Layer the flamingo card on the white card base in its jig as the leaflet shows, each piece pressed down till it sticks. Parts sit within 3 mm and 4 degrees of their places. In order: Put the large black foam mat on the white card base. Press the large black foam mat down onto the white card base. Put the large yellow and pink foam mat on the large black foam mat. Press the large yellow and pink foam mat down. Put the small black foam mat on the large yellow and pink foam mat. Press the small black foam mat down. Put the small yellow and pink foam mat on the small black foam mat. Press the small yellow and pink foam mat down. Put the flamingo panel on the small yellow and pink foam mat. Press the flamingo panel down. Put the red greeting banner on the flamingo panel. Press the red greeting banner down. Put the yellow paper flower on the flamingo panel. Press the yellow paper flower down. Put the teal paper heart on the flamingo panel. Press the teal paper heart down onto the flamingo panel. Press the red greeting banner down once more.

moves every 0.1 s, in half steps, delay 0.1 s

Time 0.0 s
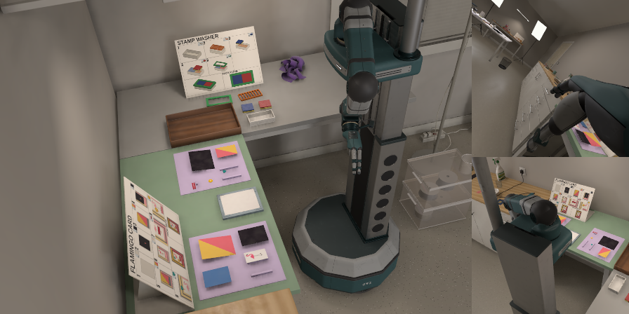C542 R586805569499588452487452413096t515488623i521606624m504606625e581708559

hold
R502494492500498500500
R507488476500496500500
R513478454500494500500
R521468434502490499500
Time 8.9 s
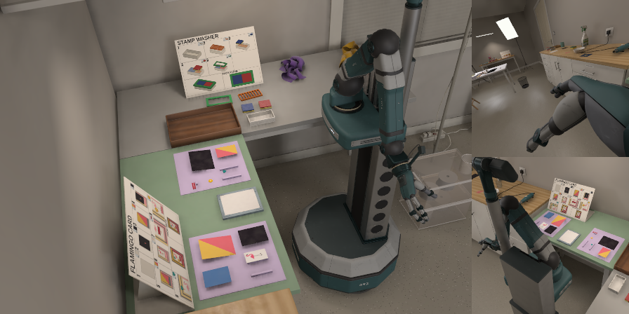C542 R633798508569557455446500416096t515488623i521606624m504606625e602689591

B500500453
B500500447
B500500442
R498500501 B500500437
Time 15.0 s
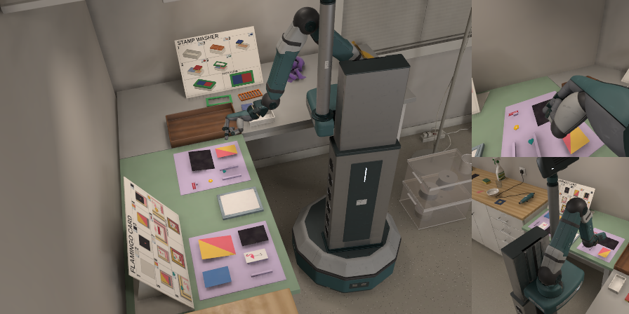C542 R463804624458570442414489550000t521545580i517548625m507544575e547692649

R482530492531480499500
R482530492530480500500
R482530492530480500500
R482530492530480500500
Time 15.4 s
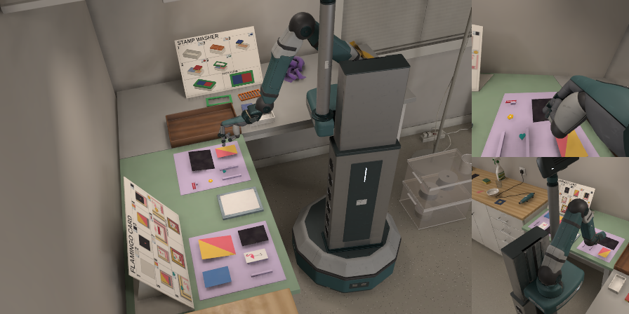C542 R459811622466582454408480534000t521545580i517548625m507544575e543696647

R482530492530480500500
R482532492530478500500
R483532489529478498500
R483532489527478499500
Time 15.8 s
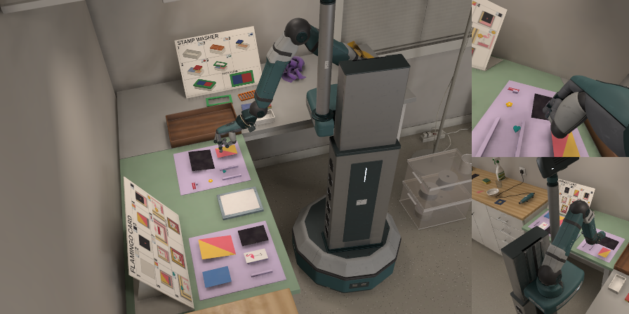C542 R455818621472591469404475514000t521545580i517548625m507544575e539701646

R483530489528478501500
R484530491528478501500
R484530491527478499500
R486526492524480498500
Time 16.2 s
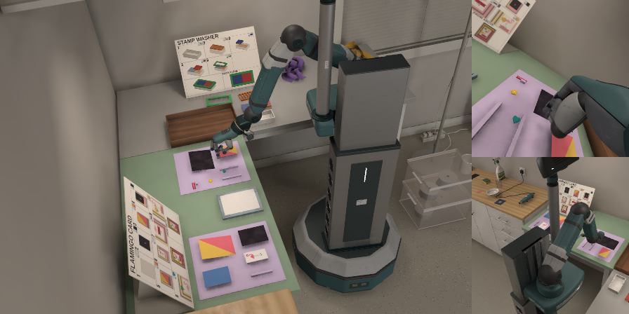C542 R452825619477596484403475493000t521545580i517548625m507544575e535706644

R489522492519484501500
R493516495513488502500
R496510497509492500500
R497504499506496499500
